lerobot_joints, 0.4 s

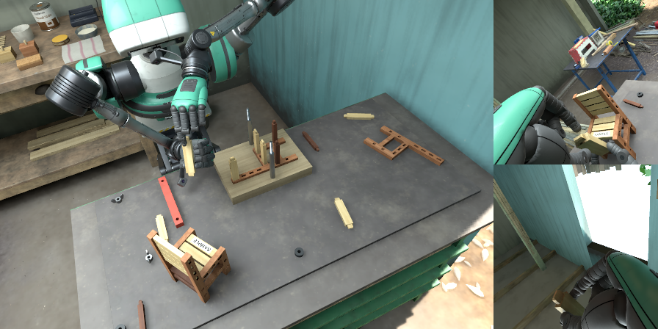R joints 140 6 -143 125 -11 -108 31, 534 -32 235, 70 -38 61, 48 88 0, 9, tips 15 28 124, 15 61 126, 7 45 64, -10 42 57, -22 41 52. L joints -19 145 65 113 90 -42 58, 515 -24 311, 32 -21 -92, -80 46 -38, 13, tips 15 -27 124, 15 -66 126, 6 -44 74, -10 -40 66, -21 -39 60. Torso joints 165. Base. Camera 1126 -80 843, -64 21 -74, 40 91 -9
{"right_j1.pos": 139.9, "right_j2.pos": 5.5, "right_j3.pos": -143.0, "right_j4.pos": 125.4, "right_j5.pos": -10.8, "right_j6.pos": -108.3, "right_j7.pos": 31.0, "right_grip.pos": 10, "right_thumb_x.pos": 15.4, "right_thumb_y.pos": 28.5, "right_thumb_z.pos": 124.3, "right_index_x.pos": 15.3, "right_index_y.pos": 61.1, "right_index_z.pos": 126.1, "right_middle_x.pos": 6.5, "right_middle_y.pos": 44.6, "right_middle_z.pos": 64.1, "right_ring_x.pos": -10.2, "right_ring_y.pos": 42.3, "right_ring_z.pos": 57.1, "right_little_x.pos": -22.0, "right_little_y.pos": 41.4, "right_little_z.pos": 51.8, "left_j1.pos": -19.2, "left_j2.pos": 144.6, "left_j3.pos": 65.1, "left_j4.pos": 113.0, "left_j5.pos": 89.7, "left_j6.pos": -41.8, "left_j7.pos": 58.4, "left_grip.pos": 14, "left_thumb_x.pos": 14.9, "left_thumb_y.pos": -26.8, "left_thumb_z.pos": 124.4, "left_index_x.pos": 15.2, "left_index_y.pos": -66.1, "left_index_z.pos": 125.8, "left_middle_x.pos": 6.1, "left_middle_y.pos": -44.0, "left_middle_z.pos": 74.2, "left_ring_x.pos": -9.8, "left_ring_y.pos": -40.3, "left_ring_z.pos": 66.4, "left_little_x.pos": -21.3, "left_little_y.pos": -39.2, "left_little_z.pos": 60.1, "t1.pos": 165.2, "forward.pos": 0.0, "left.pos": 0.0, "turn_left.pos": 0.0}

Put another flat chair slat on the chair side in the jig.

{"right_j1.pos": 139.7, "right_j2.pos": 5.4, "right_j3.pos": -143.0, "right_j4.pos": 125.3, "right_j5.pos": -10.9, "right_j6.pos": -108.4, "right_j7.pos": 31.1, "right_grip.pos": 0, "right_thumb_x.pos": 15.4, "right_thumb_y.pos": 35.4, "right_thumb_z.pos": 123.3, "right_index_x.pos": 16.6, "right_index_y.pos": 52.4, "right_index_z.pos": 123.7, "right_middle_x.pos": 6.5, "right_middle_y.pos": 44.8, "right_middle_z.pos": 64.9, "right_ring_x.pos": -10.1, "right_ring_y.pos": 42.2, "right_ring_z.pos": 57.1, "right_little_x.pos": -21.7, "right_little_y.pos": 41.4, "right_little_z.pos": 51.9, "left_j1.pos": -21.9, "left_j2.pos": 144.4, "left_j3.pos": 66.0, "left_j4.pos": 113.7, "left_j5.pos": 85.9, "left_j6.pos": -41.9, "left_j7.pos": 60.7, "left_grip.pos": 1, "left_thumb_x.pos": 15.0, "left_thumb_y.pos": -34.2, "left_thumb_z.pos": 124.4, "left_index_x.pos": 16.3, "left_index_y.pos": -54.9, "left_index_z.pos": 125.9, "left_middle_x.pos": 6.0, "left_middle_y.pos": -44.1, "left_middle_z.pos": 73.5, "left_ring_x.pos": -9.8, "left_ring_y.pos": -40.3, "left_ring_z.pos": 66.5, "left_little_x.pos": -21.0, "left_little_y.pos": -39.2, "left_little_z.pos": 60.2, "t1.pos": 165.9, "forward.pos": 0.1, "left.pos": -0.1, "turn_left.pos": 0.0}
